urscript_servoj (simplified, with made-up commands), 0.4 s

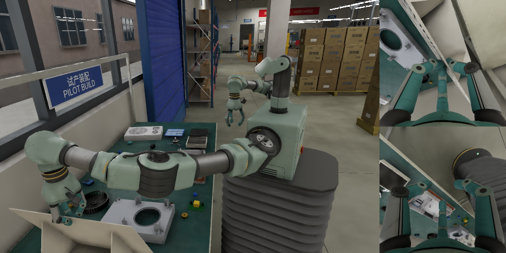R joints 105 75 -84 133 -119 128 65, 323 -343 1048, 0 0 -100, -63 78 0, 53, tips 0 -34 147, 30 17 147, -30 17 147. L joints 117 68 -108 55 -124 124 53, 459 623 1062, 4 -8 -100, -33 94 -9, 1, tips 0 13 147, 6 -3 145, -5 -3 146. Torso joints 356. Base. Camera -123 911 1545, 48 -80 -36, -86 -50 -3
right: servoj([1.8354, 1.3055, -1.4592, 2.3132, -2.0754, 2.2420, 1.1364])
right: rq_move(161)
right: set_thumb([0.000, -0.034, 0.147])
right: set_index([0.030, 0.017, 0.147])
right: set_middle([-0.030, 0.017, 0.147])
left: servoj([2.0366, 1.1904, -1.8898, 0.9639, -2.1603, 2.1568, 0.9297])
left: rq_move(254)
left: set_thumb([0.000, 0.013, 0.147])
left: set_index([0.006, -0.003, 0.145])
left: set_middle([-0.005, -0.003, 0.146])
set_torso([0.356])
set_base([0.000, 0.000, 0.0000])

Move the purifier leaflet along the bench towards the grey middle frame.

right: servoj([1.8360, 1.3048, -1.4594, 2.3117, -2.0756, 2.2427, 1.1353])
left: servoj([2.0175, 1.1893, -1.8990, 0.9354, -2.1591, 2.1469, 0.9082])
left: rq_move(245)
left: set_thumb([0.000, -0.005, 0.138])
left: set_index([-0.011, 0.006, 0.134])
left: set_middle([0.013, 0.007, 0.132])
set_base([0.000, 0.000, -0.0005])
